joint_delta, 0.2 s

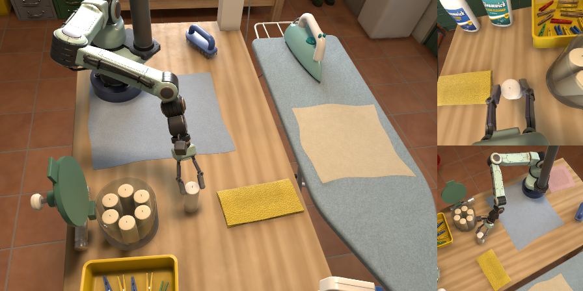R joints -28 72 73 101 57 -25 160, 219 474 987, 36 56 -74, 84 -55 0, 37. Camera 582 721 1741, -54 -28 -80, -56 83 9

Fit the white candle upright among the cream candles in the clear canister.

R499468522498531531526463
